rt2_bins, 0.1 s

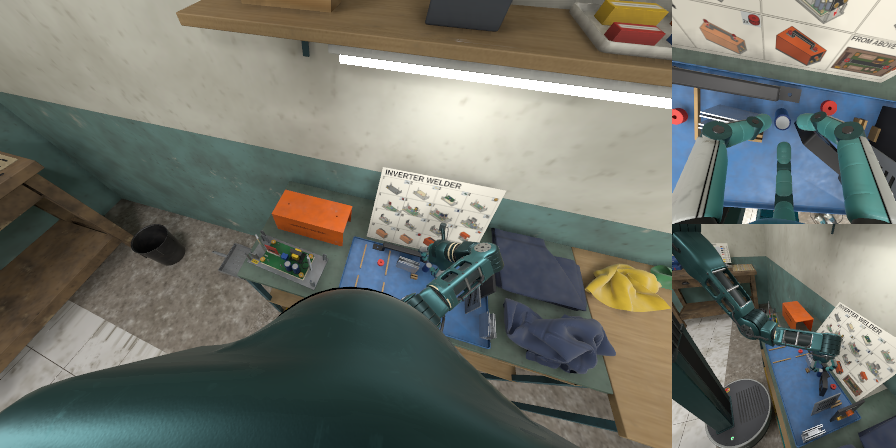R 480 -269 84, 19 -4 -98, -43 -90 -4, 35, tips 0 -26 153, 23 13 152, -22 13 152. Base. Camera 98 13 843, 53 10 -84, 19 -98 0

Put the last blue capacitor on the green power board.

0 128 128 120 128 128 128 194 128 128 128 128 128 128 128 128 128 128 128 128
